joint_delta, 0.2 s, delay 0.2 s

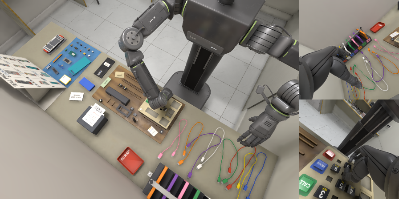R joints 91 11 -124 83 131 -77 -123, 391 -46 869, -1 -5 -100, -100 2 1, 9, tips 15 23 90, 15 53 92, 6 37 55, -8 34 49, -18 34 44. L joints 132 89 -112 131 79 -78 43, 423 332 1130, 0 0 -100, -100 0 0, 81, tips 13 10 103, 18 -89 104, 3 -90 105, -11 -90 102, -24 -88 86. Torso joints 751. Base. Camera 711 111 1738, -28 -23 -93, -58 81 -3

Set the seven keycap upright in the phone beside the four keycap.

R507503503509502498505502t500500500i499503500m499500507r500500504l501499504 B500500500
